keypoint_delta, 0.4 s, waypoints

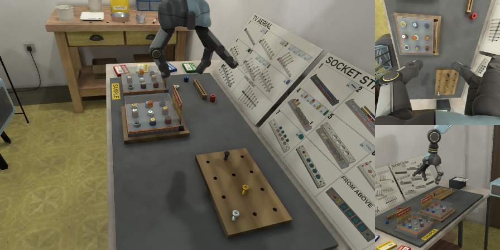R 9 259 570, 6 100 7, 96 -7 26, 69, tips 0 -47 176, 30 123 159, 0 45 178, -30 125 157. Camera 483, 5 61 79, 100 -7 0

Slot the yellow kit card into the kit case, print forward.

R503487491495500499503500501t500499500i500502498m500500500r500499501
